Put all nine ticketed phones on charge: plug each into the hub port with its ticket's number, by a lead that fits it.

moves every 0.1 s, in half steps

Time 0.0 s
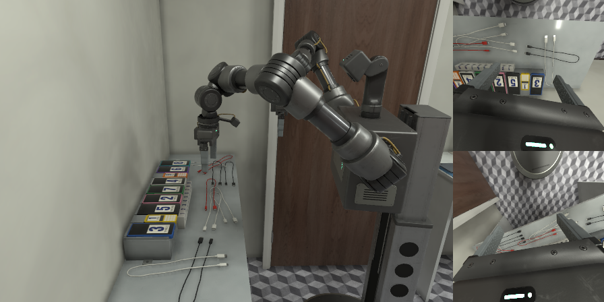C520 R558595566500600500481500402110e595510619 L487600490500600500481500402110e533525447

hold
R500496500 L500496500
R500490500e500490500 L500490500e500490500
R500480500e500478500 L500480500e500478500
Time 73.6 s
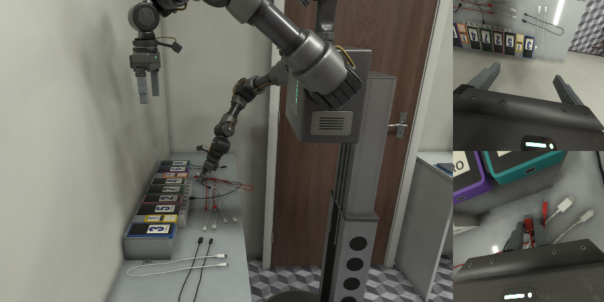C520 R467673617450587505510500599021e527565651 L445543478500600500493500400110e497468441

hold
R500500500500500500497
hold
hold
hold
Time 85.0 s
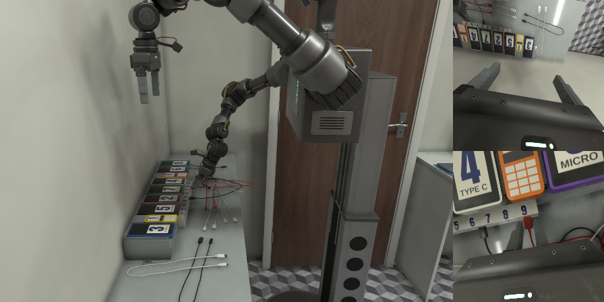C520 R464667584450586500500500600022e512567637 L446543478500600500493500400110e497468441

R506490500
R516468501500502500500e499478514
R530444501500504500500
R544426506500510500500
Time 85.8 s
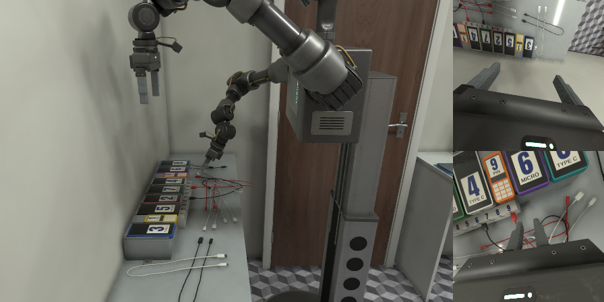C520 R473648598450586507514500599022e519557649 L446543478500600500493500400110e497468441

R489498608500516500500e552472550
R487502606500514500500e546472542
R486512595500514500500e541486532
R490532582500516500500
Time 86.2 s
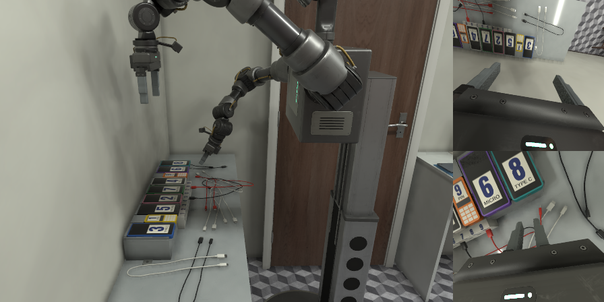C520 R470650619451586512524500597022e529552658 L446543478500600500493500400110e497468441

R493548558500516500500
R497558530500512500500
R498554506500508500500
R500542500500506500500
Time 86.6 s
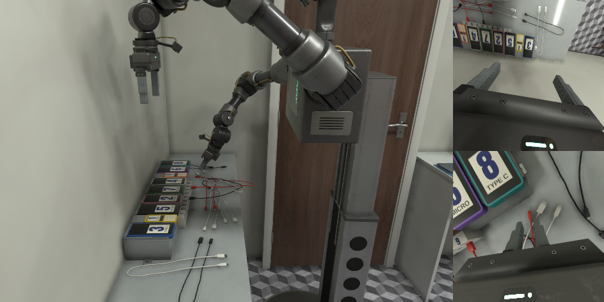C520 R469662625453587516532500595022e530558657 L445543478500600500493500400110e497468441

R500526498
R502512498
hold
hold
hold
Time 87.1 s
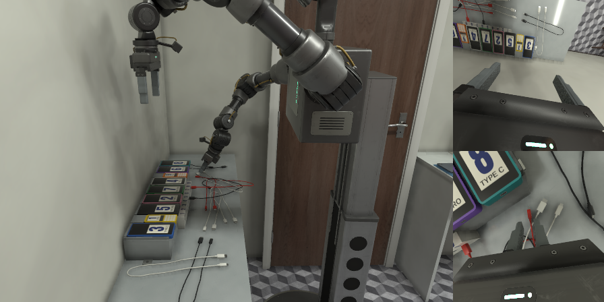C520 R470664625453587516533501594022e529560656 L446543478500600500493500400110e497468441

hold
hold
R498500498
hold
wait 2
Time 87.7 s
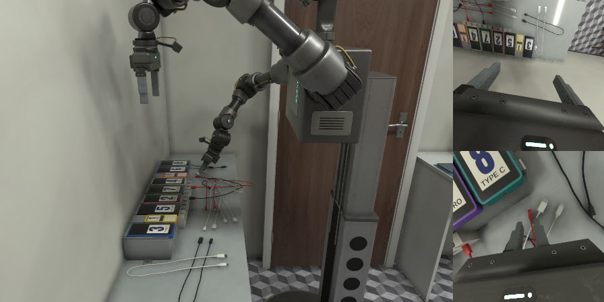C520 R469664625453587516533501594022e529560655 L446543478500600500493500400110e497469441

R488512507500504500492
R473524513502508500500
R467528517502510500500
R471528513500508500500
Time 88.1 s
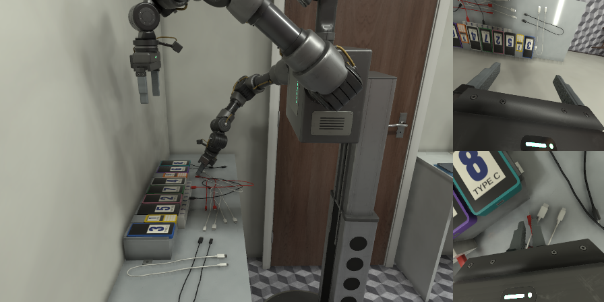C520 R465668627453586519537500593014e526563652 L446543478500600500493500400110e497468441

R484528507
R498524502500502500500
R506512500
R506500496
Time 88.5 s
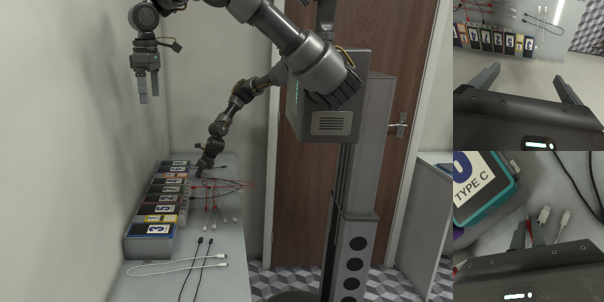C520 R463673628454587520539500592014e525566650 L445543478500600500493500400110e497468441

R504496498
hold
hold
hold
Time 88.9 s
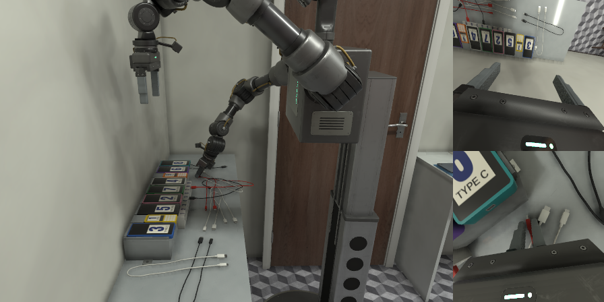C520 R464673628454587520539500592014e525566650 L445543478500600500493500400110e497469441

R500500498500500500497
hold
hold
R502500500500500500497
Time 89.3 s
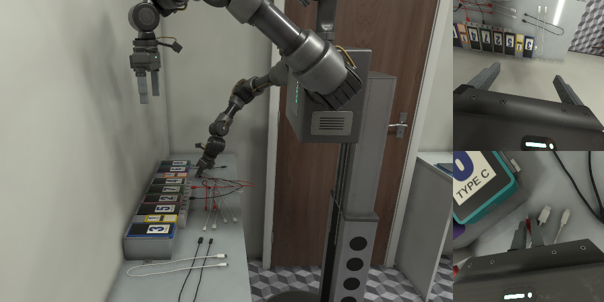C520 R464673628454587520539500592011e525566650 L446543478500600500493500400110e497469441

hold
hold
hold
hold
R500500500500500500496
